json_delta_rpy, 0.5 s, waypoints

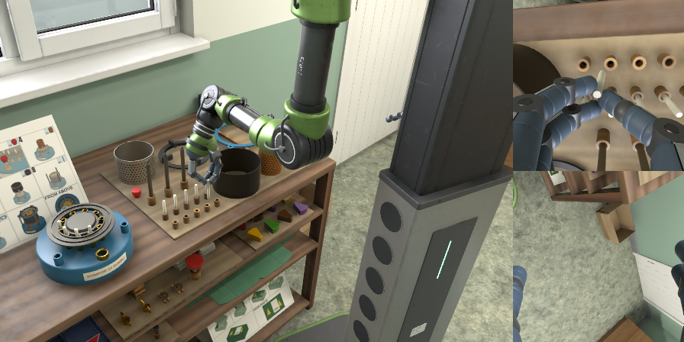R 212 -216 226, 55 3 -84, 84 5 55, 126, tips 0 -75 146, 12 74 147, -12 74 147. L 396 326 115, -4 -9 -99, -16 98 -9, 0, tips 0 8 145, 12 -10 146, -12 -4 145. Base. Camera -645 700 909, 73 -38 -57, -43 -90 3

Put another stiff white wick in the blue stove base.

{"right": {"position": {"x": 0.0, "y": 0.3, "z": 0.1}, "index": {"index_x": 0.0, "index_y": -0.1, "index_z": 0.0}, "middle": {"middle_x": 0.0, "middle_y": -0.1, "middle_z": 0.0}}, "left": {"position": {"x": -15.1, "y": 122.7, "z": 51.7}, "rotation": {"roll": 0.2, "pitch": 0.4, "yaw": -3.3}, "thumb": {"thumb_x": 0.0, "thumb_y": -5.9, "thumb_z": -2.9}, "index": {"index_x": 0.0, "index_y": 7.0, "index_z": -3.0}, "middle": {"middle_x": 0.0, "middle_y": 4.0, "middle_z": -1.0}}, "base": {"forward": 0.1, "left": 0.1, "turn_left": 0.0}}
